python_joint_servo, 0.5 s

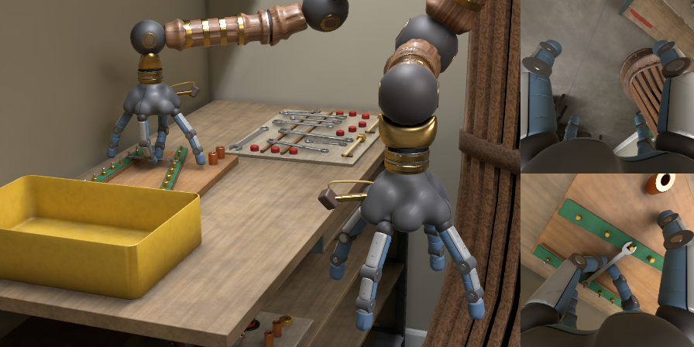R joints -85 -34 99 82 34 -87 -62, 490 -643 46, 0 0 -100, 70 71 0, 8, tips 0 -14 179, 115 0 177, 0 14 180, -116 0 177. L joints -70 37 113 113 -33 -96 64, 477 328 105, 0 0 -100, 44 -90 0, 195, tips 0 110 179, 110 0 179, 0 -110 179, -110 0 179. Torso joints 591. Base. Camera 1157 1236 653, -43 -85 -32, -89 46 -2
right.servo_j([-1.485, -0.593, 1.725, 1.424, 0.585, -1.527, -1.085])
right.gripper.move(0.008)
right.move_thumb(0.000, -0.014, 0.179)
right.move_index(0.115, 0.000, 0.177)
right.move_middle(0.000, 0.014, 0.180)
right.move_ring(-0.116, 0.000, 0.177)
left.servo_j([-1.214, 0.637, 1.975, 1.979, -0.581, -1.680, 1.113])
left.gripper.move(0.195)
left.move_thumb(0.000, 0.110, 0.179)
left.move_index(0.110, 0.000, 0.179)
left.move_middle(0.000, -0.110, 0.179)
left.move_ring(-0.110, 0.000, 0.179)
torso.move(0.591)
base.move(0.000, 0.000, 0.000)

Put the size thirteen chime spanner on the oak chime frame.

right.servo_j([-1.334, -0.578, 1.691, 1.564, 0.573, -1.622, -1.123])
right.gripper.move(0.022)
right.move_thumb(0.000, -0.021, 0.179)
right.move_index(0.137, 0.000, 0.164)
right.move_middle(0.000, 0.022, 0.179)
right.move_ring(-0.137, 0.000, 0.164)
left.servo_j([-1.216, 0.638, 1.977, 1.981, -0.581, -1.681, 1.112])
